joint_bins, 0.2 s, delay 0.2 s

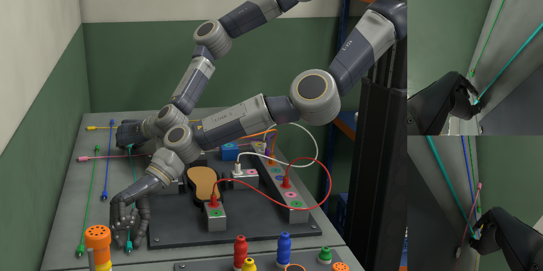R joints 16 56 -107 43 12 -79 67, 585 -314 11, -16 -74 -66, 95 -29 10, 5, tips 12 34 123, 15 64 125, 6 44 74, -10 40 66, -21 39 60. L joints -1 52 -65 24 -12 -42 44, 711 169 14, 21 56 -80, -97 21 -11, 8, tips 12 -31 124, 15 -63 126, 6 -44 74, -10 -40 66, -22 -39 60. Torso joints 682. Base. Camera 887 1005 593, -35 -86 -38, -92 38 0

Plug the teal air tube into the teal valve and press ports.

128 128 128 128 128 128 128 0 127 130 127 128 126 127 128 128 128 128 128 128 128 128 128 128 128 128 128 128 128 128 1 127 126 128 128 130 128 128 128 128 128 128 128 128 128 128 128 128 128 128
